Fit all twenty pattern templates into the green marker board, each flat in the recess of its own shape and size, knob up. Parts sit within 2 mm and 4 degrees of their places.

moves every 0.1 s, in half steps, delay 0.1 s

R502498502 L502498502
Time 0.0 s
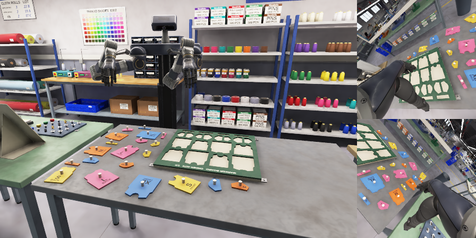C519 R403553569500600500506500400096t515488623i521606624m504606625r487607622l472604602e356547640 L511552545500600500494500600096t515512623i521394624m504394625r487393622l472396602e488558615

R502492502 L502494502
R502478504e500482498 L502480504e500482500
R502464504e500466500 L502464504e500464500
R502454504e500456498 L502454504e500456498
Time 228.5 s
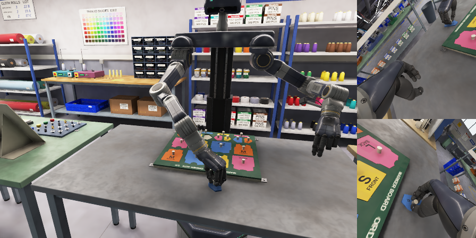C519 R533624424500600500591500458006t515535624i524556626m506556626r490540566l478539560e479557502 L634600437499600500557500582022t515472625i524435625m506434626r490460566l478461559e673555531

Rt500507498i499499499m500498498r500500497l501500498
hold
R499496504t500508498i499496499m499496499r500500497l501500497
R499478504500498500500t500506498r500500497
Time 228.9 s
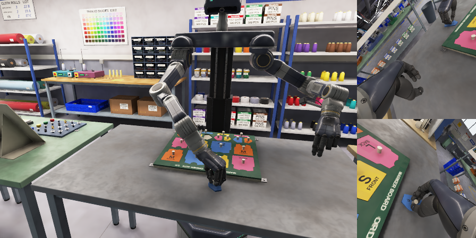C519 R533624424500600500591500458005t515536624i524556625m507556625r490540564l479539558e479557502 L634600437499600500557500582022t515472625i524435625m506434626r490460566l478461559e673555531

R500456508500494500500l500500498
R502440522500484500500m500496498r500500497l500500498
R500440539500472500500e473478499
R502458555500458500500r500501498l500501498e480484501
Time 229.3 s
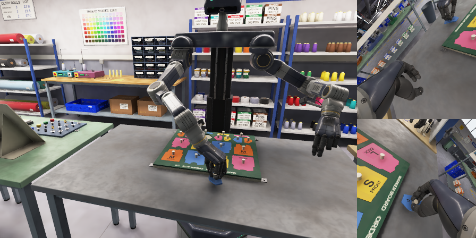C519 R534616426499600500593501463004t515536624i524555625m506555625r490540561l479539555e476554502 L634600437499600500557500582022t515472625i524435625m506434626r490460566l478461559e673555531

R504480569502446499500e490496503
R505494573502442499500e497502503
R505498573500442500500t501507498m500498499r500501499l500501499e500502500
R505500573502442499500e502500499
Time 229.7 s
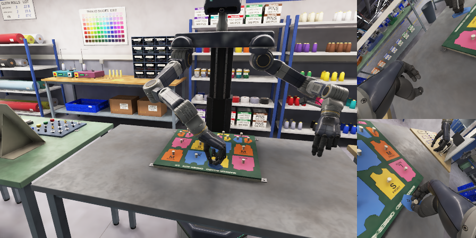C519 R534610439499600500600501500004t515536624i524555625m506555625r490541559l478540554e472553503 L634600437499600500557500582022t515472625i524435625m506434626r490460566l478461559e673555531

R505500575502440501500
R505500575501440502500
R505500575500442500500
R505500575502442499500
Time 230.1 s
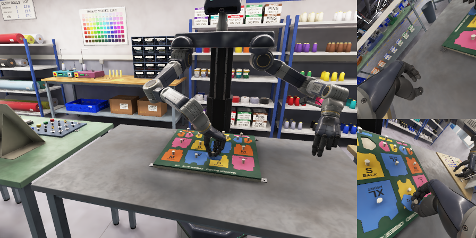C519 R536610455498600499590502544004t515536624i524555625m506555625r490542558l478541553e471553503 L634600437499600500557500582022t515472625i524435625m506434626r490460566l478461559e673555531

R505500575502442501500e507494494
R505500573501442502500e506492492
R505498573500442500500e509496494
R505498573502442499500e511498493
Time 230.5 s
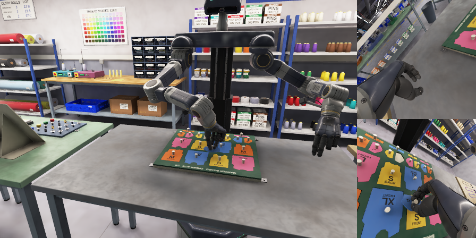C519 R537610471498600498561502579004t515536624i524555625m506555625r490542558l478541553e472553503 L634600437499600500557500582022t515472625i524435625m506434626r490460566l478461559e673555531

R505500573501442502500e513498493
R505500573501442502500e514500492
R505500573500442500500e514498492
R505498575500442500500e516494490
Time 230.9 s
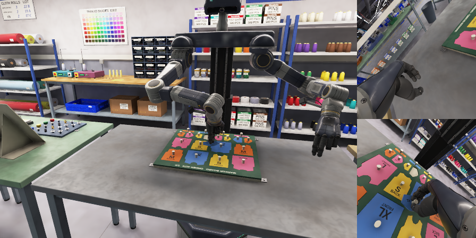C519 R538610487499600498520503598004t515536624i524555625m506555625r490542558l478541553e474553502 L634600437499600500557500582022t515472625i524435625m506434626r490460566l478461559e673555531

R505498573500442500500e519476478
R503500574500444500500e524468475
R503500574500444500500e532464473
R505498573500442500500e541474475
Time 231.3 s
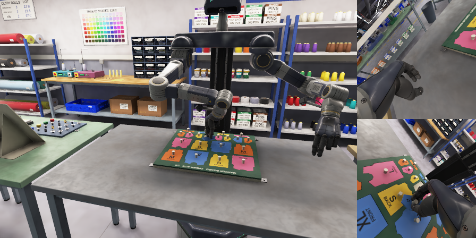C519 R540610504500600497476503597004t515536624i524555625m506555625r490542558l478541553e478548498 L634600437499600500557500582022t515472625i524435625m506434626r490460566l478461559e673555531

R504498571501444502500e544488480
R503500565500450500500e546496486
R503502557500456500500e545488484
R502504547502464499500e547478483
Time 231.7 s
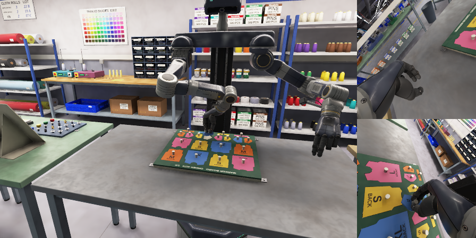C519 R541610519501600496437504578004t515536624i524555625m506555625r490542558l478541553e487545493 L634600437499600500557500582022t515472625i524435625m506434626r490460566l478461559e673555531

R501508537502472499500e541486489
R501514527500480500500
R500516516500488500500
R498512509
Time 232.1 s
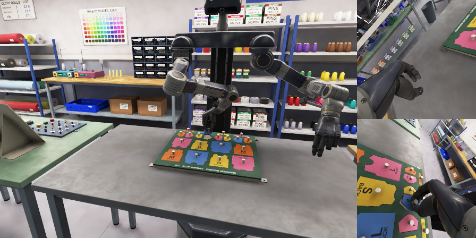C519 R542613527502600497421503561004t515536624i524555625m506555625r490542558l478541553e496542491 L634600437499600500557500582022t515472625i524435625m506434626r490460566l478461559e673555531

R499506504
hold
hold
hold
R496514501496504499500
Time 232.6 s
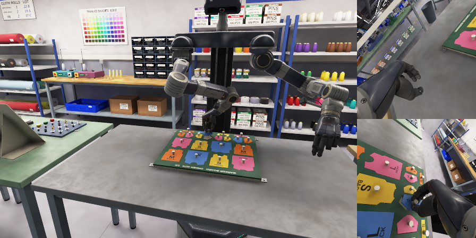C519 R542614528502600497420503560004t515536624i524555625m506555625r490542558l478541553e497543491 L634600437499600500557500582022t515472625i524435625m506434626r490460566l478461559e673555531

R496526501493506498500
R497522503
R499516502498500499500
R499510502
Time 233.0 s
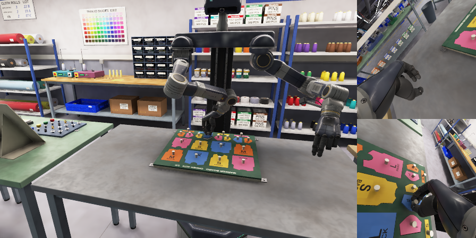C519 R541618528503600494422505562004t515536624i524555625m506555625r490542558l478541553e496545492 L634600437499600500557500582022t515472625i524435625m506434626r490460566l478461559e673555531

R497504505
R496502507
R494502510
R497504505503500503500
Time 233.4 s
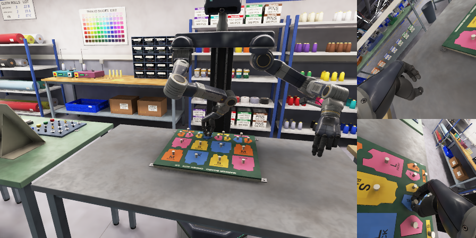C519 R541620528503600494421506562004t515536624i524555625m506555625r490542558l478541553e496546492 L634600437499600500557500582022t515472625i524435625m506434626r490460566l478461559e673555531

R500504500506500507500
R502504499506500507500
R502504499505500505500t500505499i499497499
R499502498t500502500i500499500m500499500
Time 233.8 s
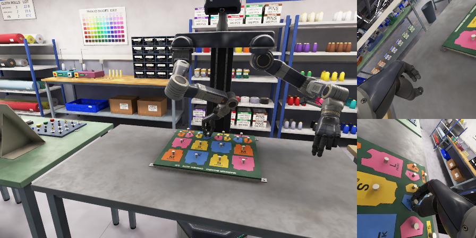C519 R541621528499600497421501562004t515536624i524555625m506555625r490542558l478541553e498547492 L634600437499600500557500582022t515472625i524435625m506434626r490460566l478461559e673555531

Rt500499500i500501500m500501500
Rt500498500i500502500m500502500
Rt500496500i500503500m500504500
Rt500495500i500505500m500505500
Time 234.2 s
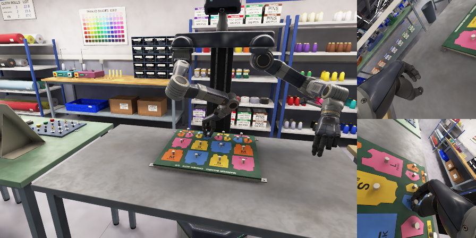C519 R541621528498600499421499562006t515535624i524557626m506556625r490542558l478541553e498547492 L634600437499600500557500582022t515472625i524435625m506434626r490460566l478461559e673555531

Rt500491500i500509500m500510500r500499503l501499502
Rt500491500i500507500m500508500r500499504l501498503
Rt500492500m500504500l500499502
Rt500496500i500501500r500500504l500500502
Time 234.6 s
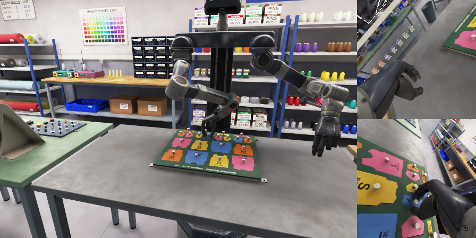C519 R541621528498600499421499562022t515528624i524564626m506565625r490541561l479540555e498547492 L634600437499600500557500582022t515472625i524435625m506434626r490460566l478461559e673555531

Rt500501500l500500502
hold
Rt500503500r500500502l500500502
Rl500500502
Rt500502500
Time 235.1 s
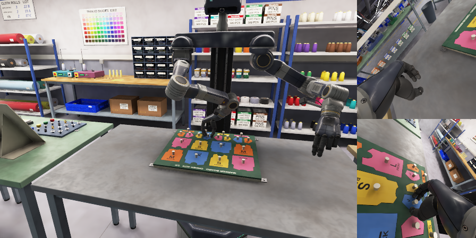C519 R541621528498600498421499562024t515526624i524565626m506565625r490540566l478540558e498547492 L634600437499600500557500582022t515472625i524435625m506434626r490460566l478461559e673555531

Rt500502500
hold
R499502502
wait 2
R497482503t500491500i500509500m500509500
R495460503500502500500t500480500i500517500m500518500e494478493
R487450499500512500500t500481500i500518500m500519500e476472494
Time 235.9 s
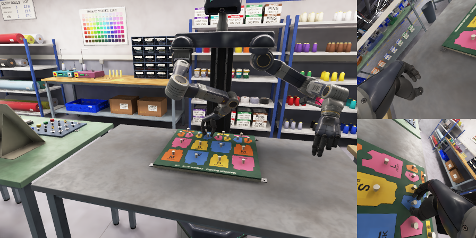C519 R541618528498600498421500562032t515524624i524570626m506570625r490540566l478540559e498547492 L634600437499600500557500582022t515472625i524435625m506434626r490460566l478461559e673555531

R478452494500522500500t500488500m500512500e452474498
R460470488500536500500t500496500
R444488484500550500500
R438494483500556500500
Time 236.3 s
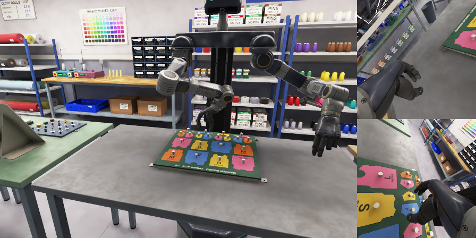C519 R534610526498600499437500578062t515508624i524585626m506586625r490540566l478540559e487541492 L634600437499600500557500582022t515472625i524435625m506434626r490460566l478461559e673555531

R438494483500556500500e392488547
R440494483500556500500e401486555
R442494482500556500500e403486565
R442494482500556500500e412488573
